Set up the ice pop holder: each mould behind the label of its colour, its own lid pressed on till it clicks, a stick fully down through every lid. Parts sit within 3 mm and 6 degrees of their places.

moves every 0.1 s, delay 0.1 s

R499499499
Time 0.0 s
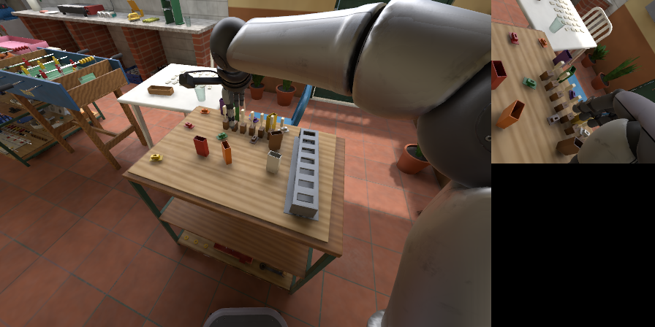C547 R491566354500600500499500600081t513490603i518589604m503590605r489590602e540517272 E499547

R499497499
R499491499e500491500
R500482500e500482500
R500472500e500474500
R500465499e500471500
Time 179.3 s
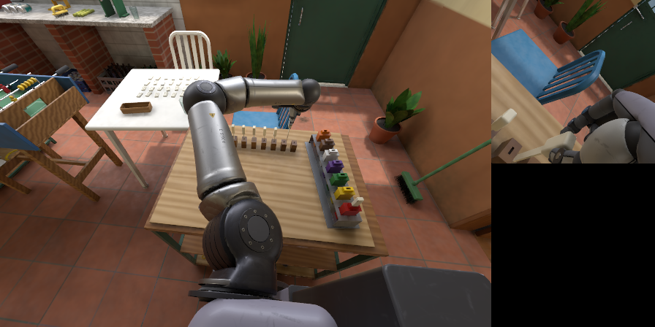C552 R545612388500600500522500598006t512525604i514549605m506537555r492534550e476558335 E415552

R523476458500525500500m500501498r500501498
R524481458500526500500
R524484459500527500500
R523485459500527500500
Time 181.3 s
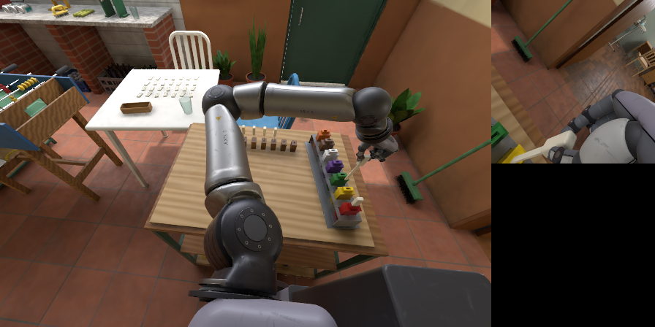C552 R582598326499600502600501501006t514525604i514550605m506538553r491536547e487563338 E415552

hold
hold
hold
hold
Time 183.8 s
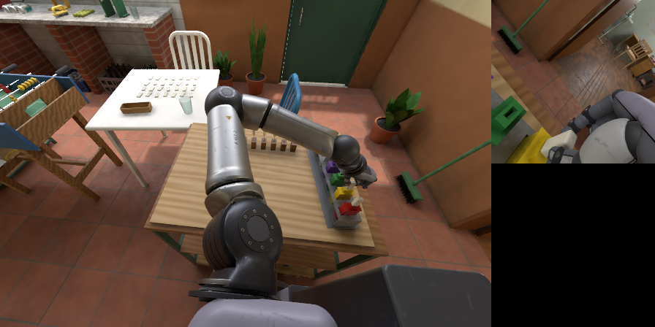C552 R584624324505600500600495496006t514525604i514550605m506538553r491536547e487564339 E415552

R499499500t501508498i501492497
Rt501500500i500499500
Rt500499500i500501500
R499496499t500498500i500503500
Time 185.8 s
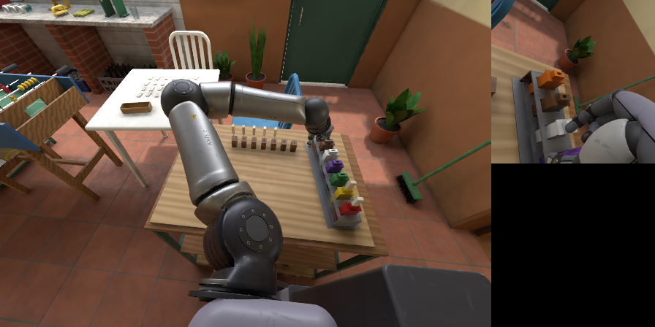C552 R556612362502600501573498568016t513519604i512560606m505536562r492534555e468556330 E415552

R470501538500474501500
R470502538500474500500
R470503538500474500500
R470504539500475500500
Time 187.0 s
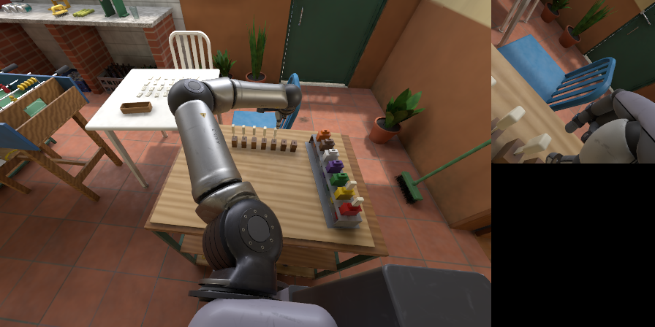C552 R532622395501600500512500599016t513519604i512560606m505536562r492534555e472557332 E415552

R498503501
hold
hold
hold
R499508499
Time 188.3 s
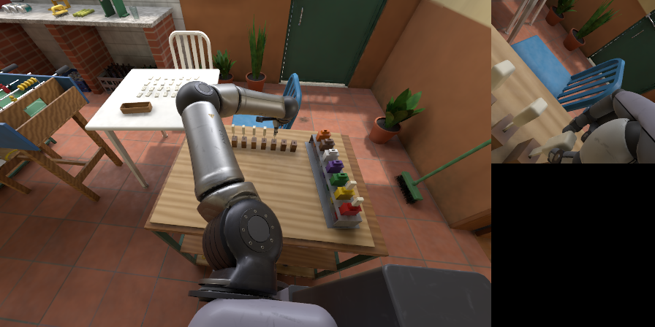C552 R531631395500600500511500599008t513524604i513552606m505536562r492534555e474559334 E415552

Rt500503499
Rt501510497i502490496m500500498r500500498
R500497499t501516495i502484494m500500497
R500486499t501517495i502484494r500500497e496502499
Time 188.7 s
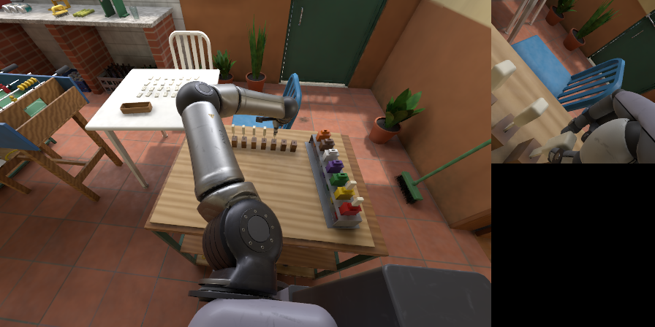C552 R531631395500600500511500599006t513525604i513550605m505537560r492534554e474559334 E415552

R500472498m500500497e493498497
R502455496500503500500r500500498
R507444491500506500500t502517495i503484494m500500497r500500498
R516446482500512500500r500500498
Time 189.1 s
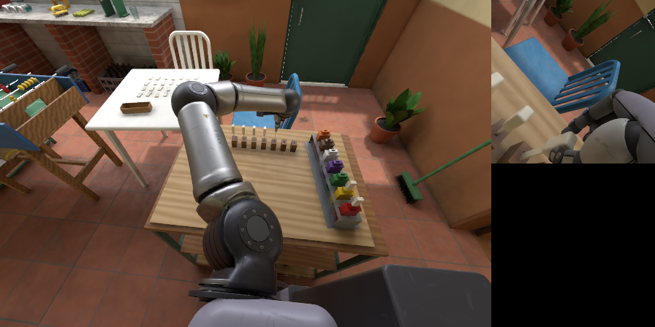C552 R532620394500600500513500599006t512525604i513550605m505537557r492534551e471557332 E415552

R524455472500518500500
R529467467500522500500m500500498r500500498
R530475465500525500500
R530481466500526501500
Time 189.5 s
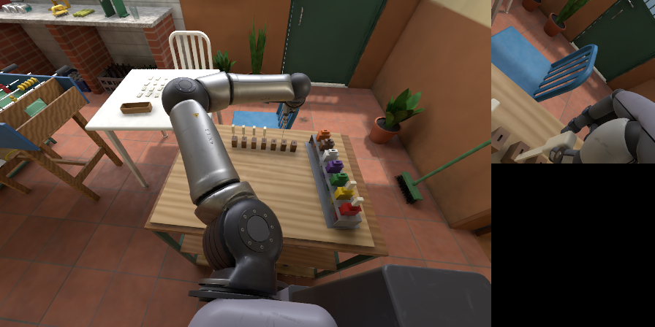C552 R540608386500600500533500594005t513526604i514551606m505537555r492534549e469555331 E415552

R530483466500526501500m500501498r500501499
R530485466500527500500
R531486466500527500500
R530487466500527500500
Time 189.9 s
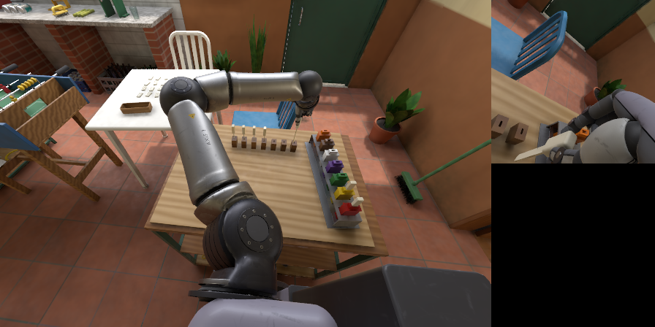C552 R549604375499600501558500581006t513526604i514551606m505538553r492535548e468555330 E415552

R530488466500527500500t503516494r500501499e504507504
R530488466500526500500e505508505
R530488465500526500500e509511507
R531489465500526500500e510508507
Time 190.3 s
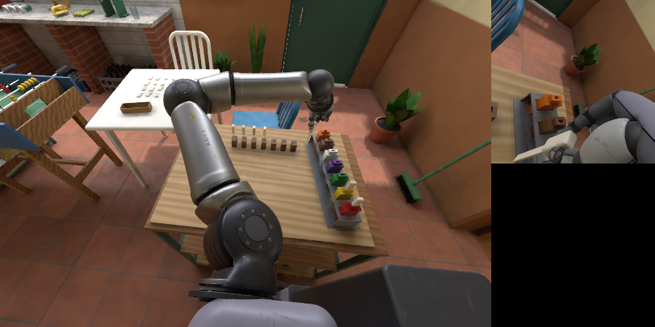C552 R559600365499600501579500561006t513526604i514551606m505538553r492536547e470557332 E415552

R531489465500527500500e514509508
R531490465500527499500
R531491465500527499500
R531493465500527499500
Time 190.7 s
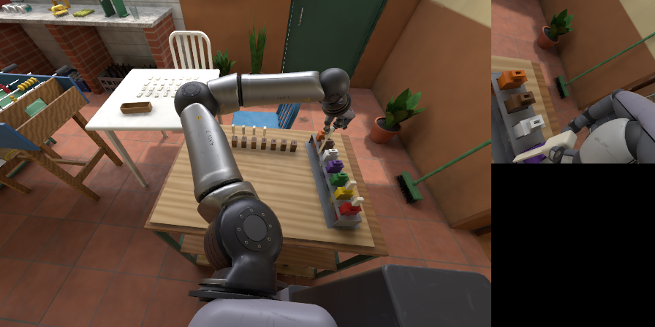C552 R569597355499600501593500536006t513526604i514551606m505538553r492536547e475559334 E415552

R531495465500526500500
R532499463500524500500
R532503464500521500500
R525511470500517500500
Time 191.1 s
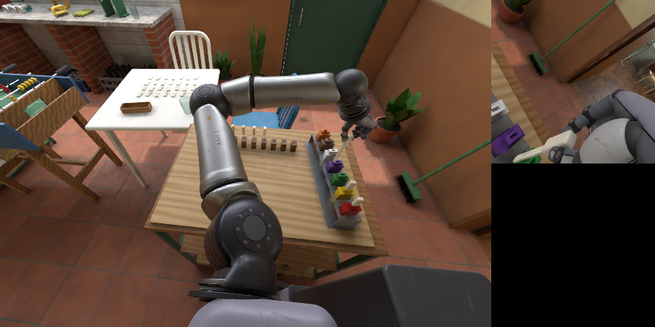C552 R579596344499600502599500511006t513526604i514551606m505538553r492536547e482562337 E415552

R517515479500512499500
R509514488500507499500
hold
hold
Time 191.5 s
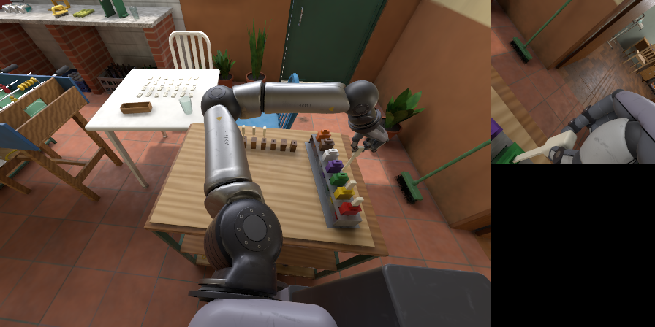C552 R583601339500600502600500500006t513526604i514551606m505538553r492536547e486563338 E415552

hold
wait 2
R498501498501501499500
R497504497501502498500
R497506497
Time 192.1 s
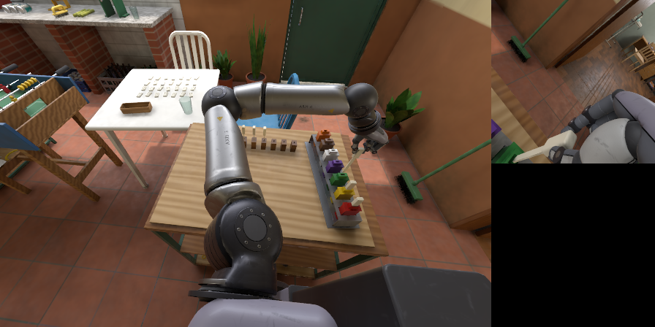C552 R583601339501600502600499499006t514526604i514551606m505538553r492536547e485563338 E415552

R498508498
R499509499
R499511500
R499514499
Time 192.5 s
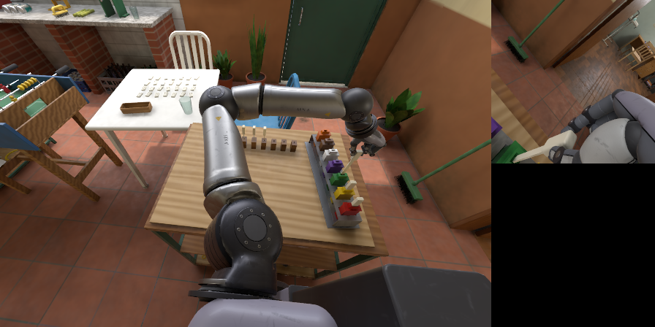C552 R583604338502600503600498498006t514526604i514551606m505538553r492536547e484563338 E415552

R499517499
R499524499
R499530499
R499534499
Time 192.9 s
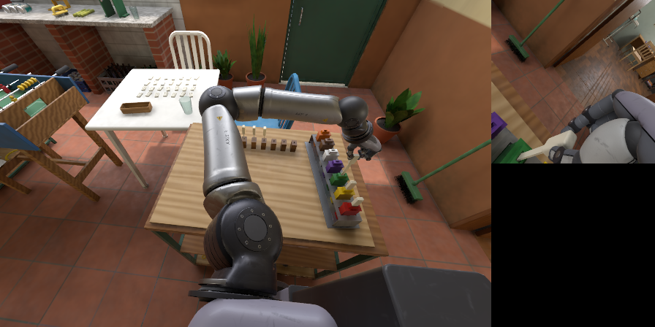C552 R583610338502600503600498498006t514526604i514551606m505538553r492536547e484563338 E415552

R499534499
R499529499
R498523499
R499516499
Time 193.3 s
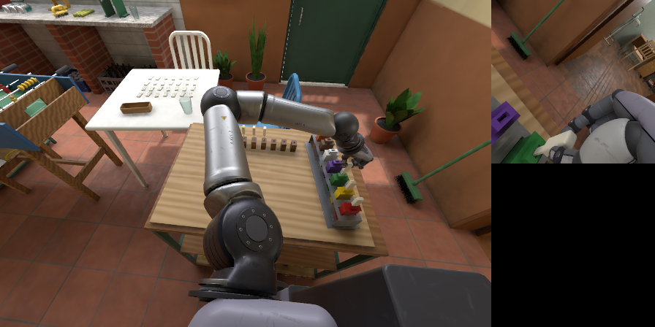C552 R583620338502600502600498498006t514526604i514551606m505538553r492536547e486564338 E415552

R499510499
R499506499
hold
hold
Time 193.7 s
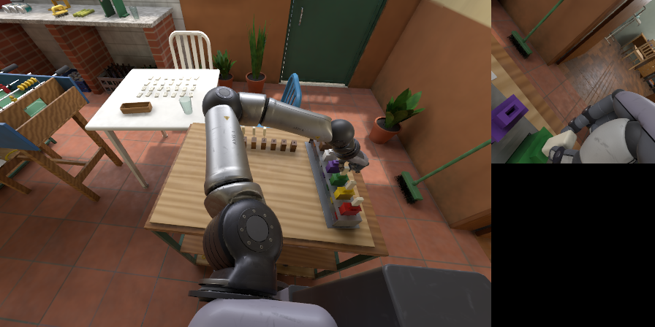C552 R583624338502600502600498498006t514526604i514551606m505538553r492536547e486564338 E415552

hold
R499500500t502512496i501487495
R499499500t500504499i500496499
Rt500499500i500501500
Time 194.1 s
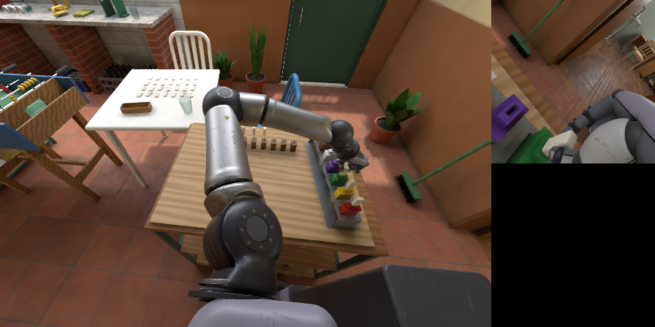C552 R583624339502600503600498498007t513525604i513551606m505538553r492536547e486564338 E415552

R499497499t500498500i501502500
R499487499t500497500i500503500
R497475501500499500500t500496500i500504500
R486467511500494500500t500495500i500506500m500498503r500499504
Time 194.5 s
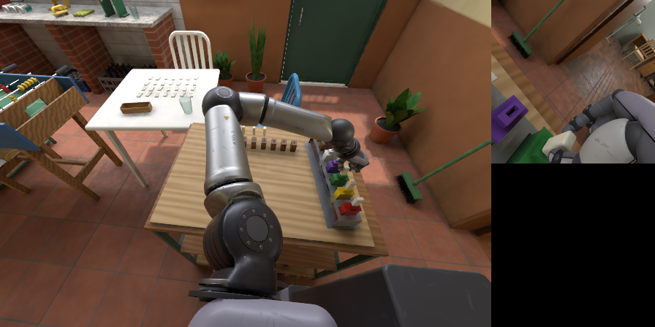C552 R583621339502600502600498498012t513522604i513555606m505538553r492536547e485564338 E415552

R474466522500488500500t500498501i500504500m500499505
R465474530500482500500i499502500m500499507r500499505
R462482532500478500500t499500500i499501499r500499505
R463490532500476500500m500500502
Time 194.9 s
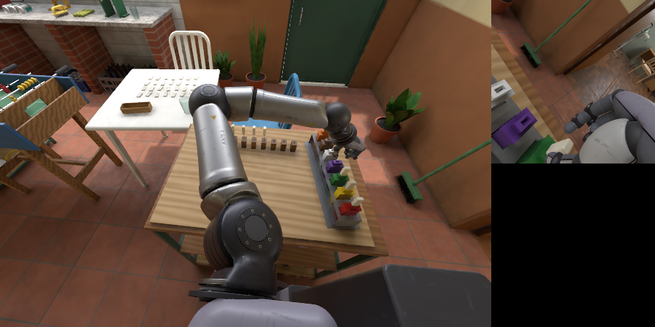C552 R574612346502600503599498514015t513520605i513559605m505536560r492534553e477560335 E415552

R464494531500475500500i500501500m500500502
R464497532500474500500t500499500r500500501
R463498532500474500500
R463499532500474501500m500501501
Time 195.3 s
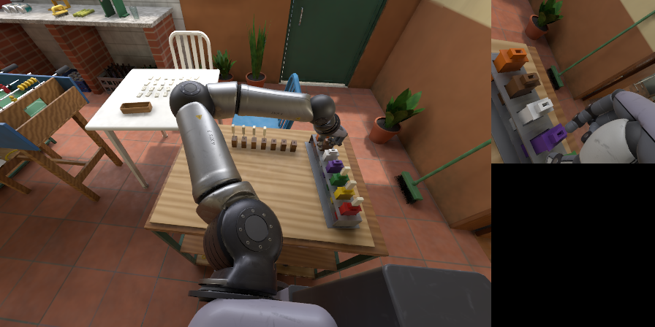C552 R563611357501600503592498540016t512519604i513560605m505536562r492534555e470557332 E415552

R463500531500474501500
R464500531500474500500
R464500532500475500500
R464500532500475500500
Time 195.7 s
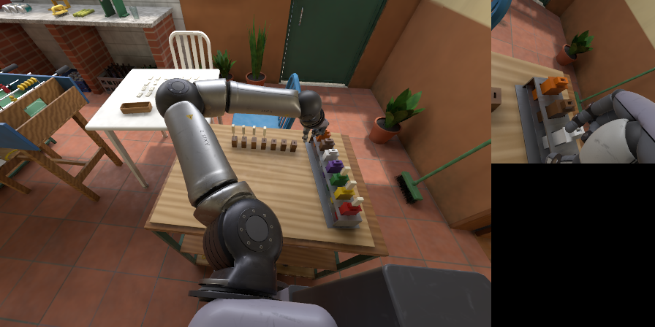C552 R552611367500600502577499564017t512519604i513560605m505537562r492534555e465554329 E415552

R464501532499475500500
R464502531499474500500
R464503531500474500500
R464503532500474500500
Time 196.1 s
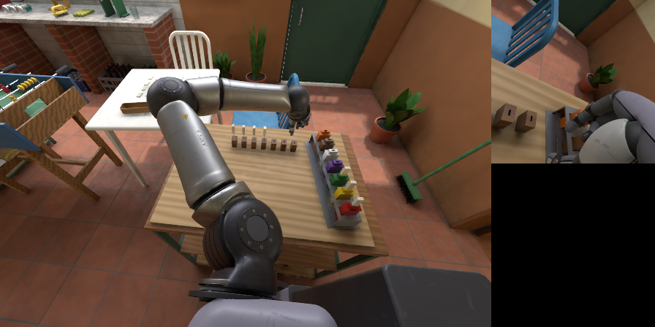C552 R541612377500600501557499582017t512519604i513560605m505537562r492534555e463553327 E415552

R464504531500475500500
R464505531500475500500
R464507531500475500500e501504502
R464512532500477500500
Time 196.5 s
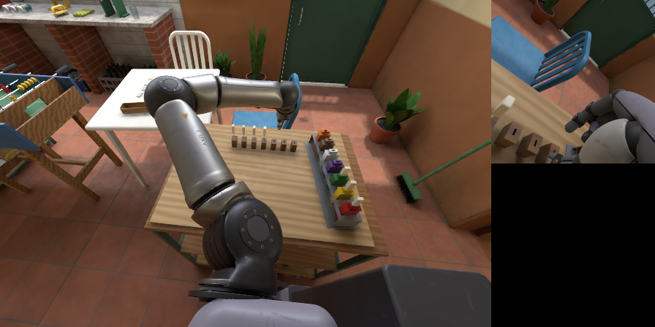C552 R530614387500600500533500594017t512519604i513560605m505537562r492534555e463552327 E415552

R465517531500480500500
R472521524500484500500
R480522516500489500500
R489516508
